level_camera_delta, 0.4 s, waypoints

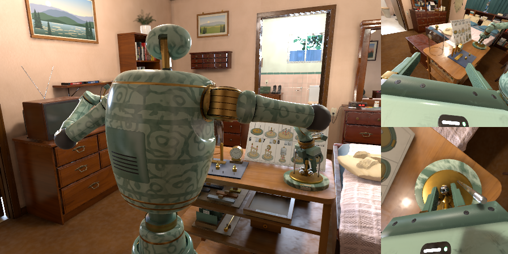R 551 474 1123, 26 96 10, 36 0 -93, 31. L -338 205 1385, 92 26 29, 27 11 -96, 110. Base. Camera 537, -1 23 97, 100 2 0

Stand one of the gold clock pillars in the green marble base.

R485437516501492499500 L500500500 B500500500
